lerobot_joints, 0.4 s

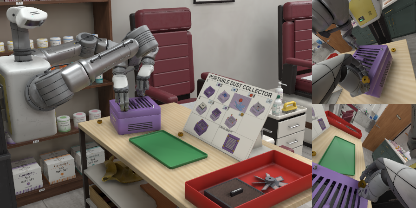R joints 110 22 -103 83 -57 101 10, 480 8 135, 0 1 -100, -46 -89 0, 21, tips 16 32 133, 26 69 135, 7 69 135, -11 46 60. L joints 92 42 -102 52 -33 92 60, 664 148 136, 1 -1 -100, 75 66 1, 18, tips 16 -34 133, 26 -68 135, 7 -68 135, -10 -44 68. Torso joints 645. Base. Camera -277 -1427 669, 52 80 -31, 84 -55 -1
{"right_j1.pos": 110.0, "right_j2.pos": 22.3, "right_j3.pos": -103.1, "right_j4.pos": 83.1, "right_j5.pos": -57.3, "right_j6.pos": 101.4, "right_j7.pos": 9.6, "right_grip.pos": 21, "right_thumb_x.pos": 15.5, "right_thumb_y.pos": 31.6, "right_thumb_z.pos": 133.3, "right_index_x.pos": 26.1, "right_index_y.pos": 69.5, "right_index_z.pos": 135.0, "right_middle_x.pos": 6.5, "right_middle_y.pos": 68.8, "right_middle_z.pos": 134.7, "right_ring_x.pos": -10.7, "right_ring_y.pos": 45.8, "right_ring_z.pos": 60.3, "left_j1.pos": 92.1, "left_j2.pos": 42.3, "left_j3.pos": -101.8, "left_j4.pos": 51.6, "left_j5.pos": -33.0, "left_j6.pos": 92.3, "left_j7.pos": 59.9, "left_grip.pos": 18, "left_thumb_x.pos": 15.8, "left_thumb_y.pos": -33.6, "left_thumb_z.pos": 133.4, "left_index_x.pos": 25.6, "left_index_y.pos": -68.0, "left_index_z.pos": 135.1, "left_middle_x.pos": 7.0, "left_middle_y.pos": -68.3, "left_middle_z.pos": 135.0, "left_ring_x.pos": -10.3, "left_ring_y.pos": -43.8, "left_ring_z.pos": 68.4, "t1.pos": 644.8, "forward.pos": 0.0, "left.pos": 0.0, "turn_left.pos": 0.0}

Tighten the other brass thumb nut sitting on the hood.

{"right_j1.pos": 115.3, "right_j2.pos": 23.6, "right_j3.pos": -99.9, "right_j4.pos": 99.2, "right_j5.pos": -81.5, "right_j6.pos": 96.4, "right_j7.pos": -23.5, "right_grip.pos": 26, "right_thumb_x.pos": 15.5, "right_thumb_y.pos": 29.7, "right_thumb_z.pos": 133.3, "right_index_x.pos": 26.0, "right_index_y.pos": 72.4, "right_index_z.pos": 135.0, "right_middle_x.pos": 6.6, "right_middle_y.pos": 72.2, "right_middle_z.pos": 134.7, "right_ring_x.pos": -10.7, "right_ring_y.pos": 45.2, "right_ring_z.pos": 61.8, "left_j1.pos": 96.9, "left_j2.pos": 29.2, "left_j3.pos": -108.0, "left_j4.pos": 38.3, "left_j5.pos": -49.8, "left_j6.pos": 114.2, "left_j7.pos": 11.6, "left_grip.pos": 3, "left_thumb_x.pos": 16.6, "left_thumb_y.pos": -43.5, "left_thumb_z.pos": 130.0, "left_index_x.pos": 24.5, "left_index_y.pos": -61.8, "left_index_z.pos": 133.2, "left_middle_x.pos": 6.8, "left_middle_y.pos": -62.0, "left_middle_z.pos": 132.4, "left_ring_x.pos": -10.8, "left_ring_y.pos": -43.8, "left_ring_z.pos": 63.7, "t1.pos": 645.2, "forward.pos": 0.1, "left.pos": 0.1, "turn_left.pos": 0.0}
